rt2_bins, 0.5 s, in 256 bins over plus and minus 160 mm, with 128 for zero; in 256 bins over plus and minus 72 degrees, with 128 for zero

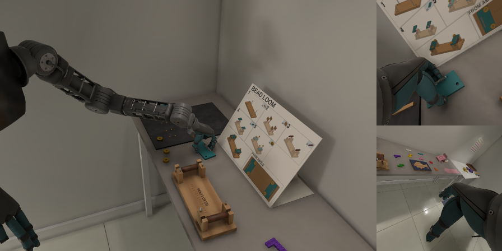R 433 -155 298, 0 0 -100, 100 0 0, 96, tips 15 -12 123, 24 105 124, 6 106 125, -10 40 66. L 469 630 16, -1 1 -100, -51 -86 -1, 49, tips 15 -11 124, 24 -75 125, 6 -75 125, -10 -41 57. Base. Camera 971 -333 866, -43 71 -56, 85 52 0

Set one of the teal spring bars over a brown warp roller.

0 128 128 128 128 128 128 0 128 128 128 128 128 128 128 128 128 128 128 128 128 128 139 128 128 128 164 128 128 128 128 128 128 128 128 128 128 127 127 128 128 128
